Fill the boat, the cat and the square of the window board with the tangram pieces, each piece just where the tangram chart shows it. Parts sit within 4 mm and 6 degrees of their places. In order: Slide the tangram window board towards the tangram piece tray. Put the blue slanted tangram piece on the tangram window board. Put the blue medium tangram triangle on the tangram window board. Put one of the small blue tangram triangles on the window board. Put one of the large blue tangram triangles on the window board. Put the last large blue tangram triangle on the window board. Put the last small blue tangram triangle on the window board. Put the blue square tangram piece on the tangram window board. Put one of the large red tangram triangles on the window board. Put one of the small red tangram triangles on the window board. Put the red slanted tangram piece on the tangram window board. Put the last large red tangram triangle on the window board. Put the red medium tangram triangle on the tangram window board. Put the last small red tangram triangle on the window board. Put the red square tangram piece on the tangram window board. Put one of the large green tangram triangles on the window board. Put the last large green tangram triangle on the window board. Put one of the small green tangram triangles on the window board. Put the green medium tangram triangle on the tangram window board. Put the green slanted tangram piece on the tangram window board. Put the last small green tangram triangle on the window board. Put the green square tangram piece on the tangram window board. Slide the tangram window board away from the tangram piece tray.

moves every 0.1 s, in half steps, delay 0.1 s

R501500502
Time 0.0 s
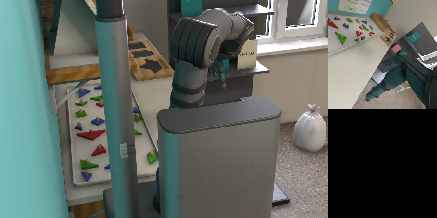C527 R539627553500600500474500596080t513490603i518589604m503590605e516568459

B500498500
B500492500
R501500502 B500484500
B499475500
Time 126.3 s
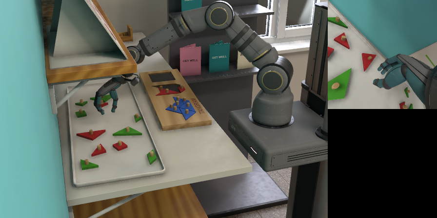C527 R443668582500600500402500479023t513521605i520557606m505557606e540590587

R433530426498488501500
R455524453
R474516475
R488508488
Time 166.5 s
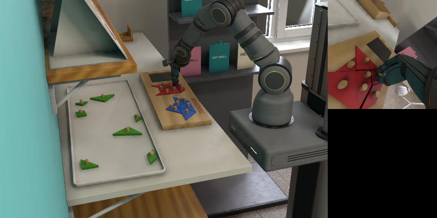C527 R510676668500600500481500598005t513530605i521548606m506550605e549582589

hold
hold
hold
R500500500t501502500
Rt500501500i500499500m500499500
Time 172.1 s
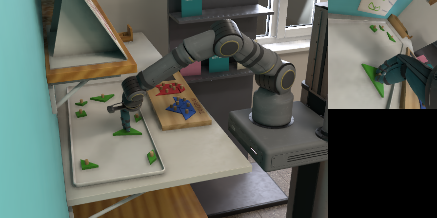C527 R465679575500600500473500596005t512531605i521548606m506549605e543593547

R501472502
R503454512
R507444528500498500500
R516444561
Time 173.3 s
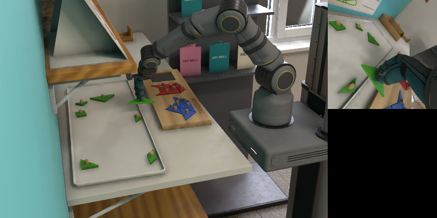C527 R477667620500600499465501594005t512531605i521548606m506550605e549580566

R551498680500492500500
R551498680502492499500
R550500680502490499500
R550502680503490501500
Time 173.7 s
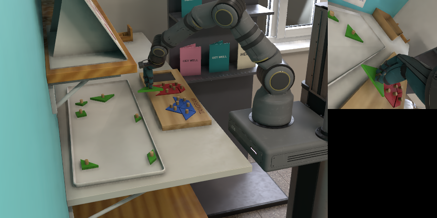C527 R485667648501600499461501592005t512531605i521548606m506550605e549581580

R551502678501490502500
R548506668501492502500
R546510654501492502500
R536514625
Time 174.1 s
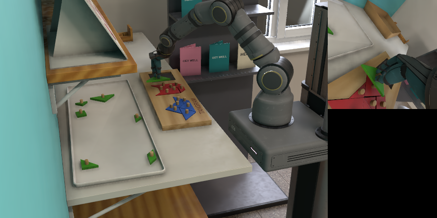C527 R491667671501600500457501590005t512531605i521548606m506550605e550583594

R528514595501496502500
R518510560
R510508535500498500500
hold
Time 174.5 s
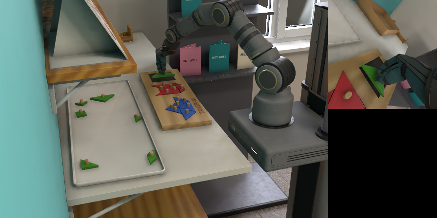C527 R496670686500600500455500589005t512531605i521548606m506550605e552589607

hold
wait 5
R498498496
hold
hold
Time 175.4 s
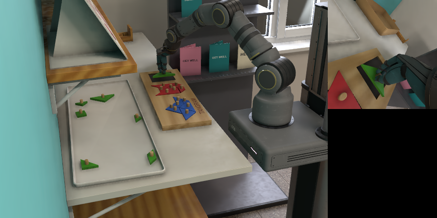C527 R496670687501600500455501589005t512531605i521548606m506550605e552590608

hold
hold
R501504497500504500500
R500508496500508500500
R500516496
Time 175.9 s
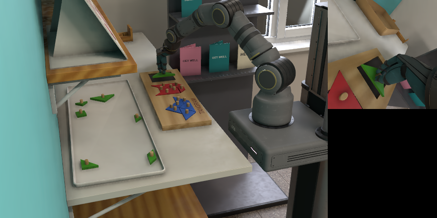C527 R496670686501600500456501590005t512531605i521548606m506550605e552590607

R498520496
R499522498
R499522498
R499518498
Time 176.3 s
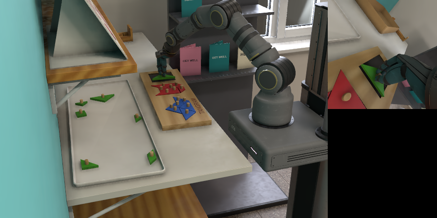C527 R496673686501600500458501591005t512531605i521548606m506550605e550591607

R499514498
R499510498
R498506496
R498504496
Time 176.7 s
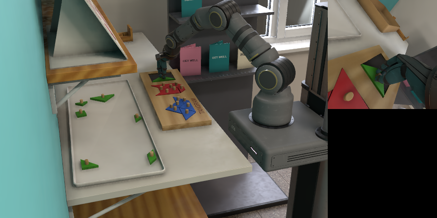C527 R496675686501600500458501591005t512531605i521548606m506550605e550591607

R497502495
hold
hold
R499500498
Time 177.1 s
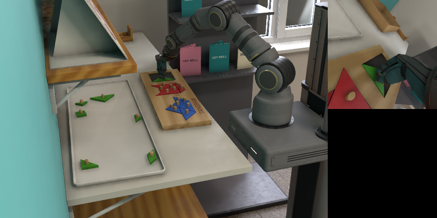C527 R496676685501600500458501591005t512531605i521548606m506550605e550591607

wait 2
Rt501502499i499499499m500499500
R499502498t500499500i500499500m500499500
Ri500501500m500501500
Rt500498500i500502500m500502500
Rt500498500i500503500m500503500
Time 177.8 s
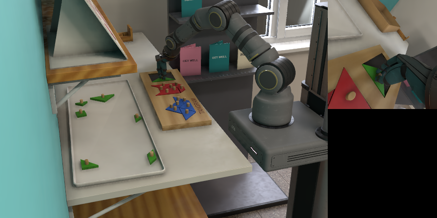C527 R496676685500600500458501591007t512530605i521549606m506551605e549591607

R500498500t500497500i500503500m500503500
R500486500t500492500i500508500m500508500
R499474498
R493460490500498500500m500504500
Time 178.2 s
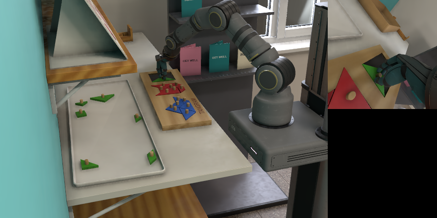C527 R496675685501600500458501591021t512523605i521556606m506558606e550591607

R482452477500494500500m500499500
R462454449500486500500t501500499i499500499
R439460421500476500500
R417472389500468500500
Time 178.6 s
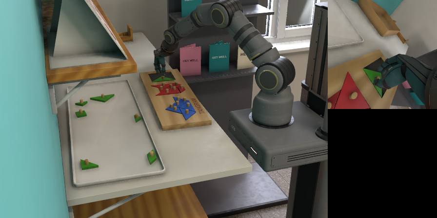C527 R493669681500600500454501589023t513522605i520557605m506557605e551588605

R402482367501460502500
R394490354500456500500
R389496349500454500500
R388498347500454500500
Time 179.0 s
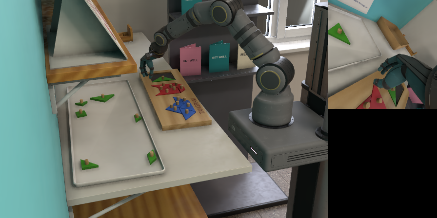C527 R476666659500600500435500576022t513522604i520557605m506557605e550585596

R388500347500454500500e480504472
R388500347500454500500
R388502347500454500500
R394504356499456503500
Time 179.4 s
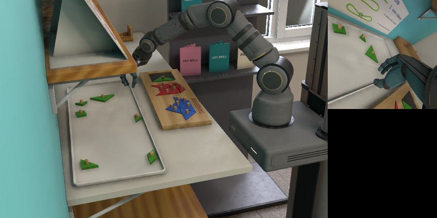C527 R461666639501600501420500560022t513522604i520557605m506557605e547585593

R405506368499460503500
R424506394499468503500
R443506419500476500500
R463506447500484500500
